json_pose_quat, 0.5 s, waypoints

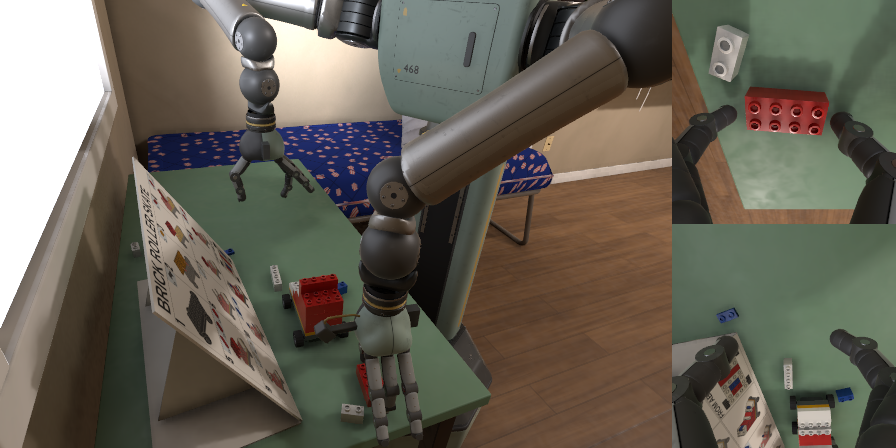R 385 -251 135, 1 -1 -100, -83 55 -1, 76, tips 0 -48 145, 23 103 129, 0 46 146, -23 102 129. L 555 172 23, 2 3 -100, -63 -78 -4, 77, tips 0 48 145, 23 -101 130, 0 -47 146, -23 -103 129. Base. Camera 927 355 530, -70 -51 -50, -62 79 5
{"right": {"position": [0.385, -0.251, 0.135], "rotation": [0.001, -0.473, 0.881, -0.004], "gripper": 0.076, "thumb": [0.000, -0.048, 0.145], "index": [0.023, 0.103, 0.129], "middle": [0.000, 0.046, 0.146], "ring": [-0.023, 0.102, 0.129]}, "left": {"position": [0.555, 0.172, 0.023], "rotation": [0.018, -0.943, 0.332, -0.002], "gripper": 0.077, "thumb": [0.000, 0.048, 0.145], "index": [0.023, -0.101, 0.130], "middle": [0.000, -0.047, 0.146], "ring": [-0.023, -0.103, 0.129]}, "base": [0.000, 0.000, 0.000]}

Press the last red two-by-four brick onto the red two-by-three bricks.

{"right": {"position": [0.384, -0.251, 0.135], "rotation": [0.006, -0.472, 0.881, 0.000], "index": [0.023, 0.102, 0.129], "ring": [-0.023, 0.101, 0.130]}, "left": {"position": [0.555, 0.171, 0.023], "rotation": [0.018, -0.943, 0.332, -0.004], "gripper": 0.059, "thumb": [0.000, 0.038, 0.145], "index": [0.023, -0.103, 0.129], "middle": [0.000, -0.036, 0.146], "ring": [-0.023, -0.102, 0.129]}}
